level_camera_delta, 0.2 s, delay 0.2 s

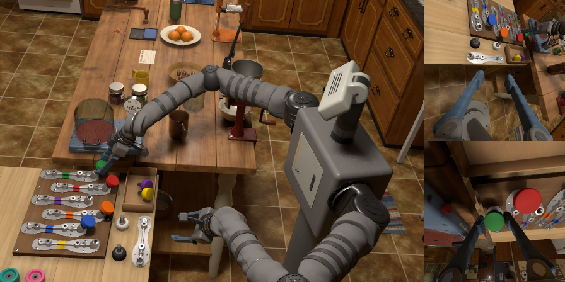R -297 1322 1370, -52 85 0, 7 5 -100, 46. L 10 1224 1010, -52 70 48, 27 -40 87, 53. Camera 1346, 6 65 76, 100 -9 0

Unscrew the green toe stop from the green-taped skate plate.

R499500500565407501491 L500500500
